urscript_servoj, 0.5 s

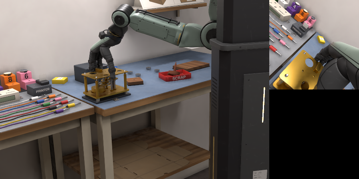R joints -64 2 106 -19 -76 29, 341 432 104, 0 -2 -100, 83 56 -1, 100, tips 20 -3 149, 27 117 150, 5 115 150, -16 114 145. Torso joints 809. Base. Camera -1268 537 510, 95 -14 -29, -15 -99 -4
servoj([-1.1212, 0.0341, 1.8443, -0.3249, -1.3244, 0.5096])
rq_move(34)
set_thumb([0.020, -0.003, 0.149])
set_index([0.027, 0.117, 0.150])
set_middle([0.005, 0.115, 0.150])
set_ring([-0.016, 0.114, 0.145])
set_torso([0.809])
set_base([0.000, 0.000, 0.0000])

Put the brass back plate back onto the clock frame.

servoj([-1.1218, 0.0308, 1.8368, -0.3273, -1.3139, 0.5133])
rq_move(67)
set_thumb([0.020, 0.029, 0.150])
set_index([0.027, 0.097, 0.152])
set_middle([0.005, 0.106, 0.150])
set_ring([-0.016, 0.109, 0.146])
set_base([0.000, 0.000, 0.0004])
